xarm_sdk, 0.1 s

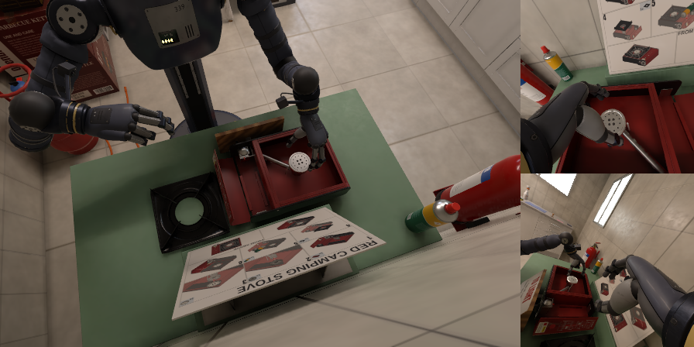R 435 -132 371, 16 55 -82, 42 71 56, 51, tips 15 13 124, 24 77 125, 6 81 125, -10 40 66, -21 39 60. L 534 212 147, 12 -34 -93, -96 -28 -2, 88, tips 15 5 124, 24 -98 126, 6 -98 126, -10 -41 66, -22 -39 59. Base. Camera 821 -62 902, -35 16 -92, 41 91 1
right.set_servo_cartesian([434.8, -132.1, 371.3, 145.8, -6.9, 154.0])
right.set_gripper_position(450)
right.move_thumb(15.2, 13.1, 124.3)
right.move_index(24.0, 76.6, 125.4)
right.move_middle(6.1, 81.3, 125.4)
right.move_ring(-9.9, 40.2, 66.3)
right.move_little(-21.4, 39.0, 59.8)
left.set_servo_cartesian([533.7, 211.9, 146.8, -178.5, -21.3, -74.4])
left.set_gripper_position(775)
left.move_thumb(15.3, 4.7, 124.5)
left.move_index(23.9, -97.7, 125.5)
left.move_middle(6.3, -97.9, 125.5)
left.move_ring(-10.1, -40.6, 66.2)
left.move_little(-21.8, -39.3, 59.3)
base.move(0.0, 0.0, 0.0)

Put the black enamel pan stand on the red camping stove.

right.set_servo_cartesian([432.9, -149.8, 333.8, 147.9, -1.0, 161.3])
right.set_gripper_position(298)
right.move_thumb(15.2, 23.1, 124.3)
right.move_index(23.9, 71.6, 125.4)
right.move_middle(6.1, 69.3, 125.4)
right.move_ring(-9.9, 40.5, 66.4)
right.move_little(-21.5, 39.3, 59.4)
left.set_servo_cartesian([540.0, 186.5, 176.2, -178.0, -16.6, -82.6])
left.set_gripper_position(579)
left.move_thumb(15.3, -7.3, 124.4)
left.move_index(24.0, -86.9, 125.5)
left.move_middle(6.3, -87.7, 125.6)
left.move_ring(-10.2, -39.9, 66.4)
left.move_little(-20.9, -38.5, 60.0)
base.move(-0.1, 0.0, 0.0)
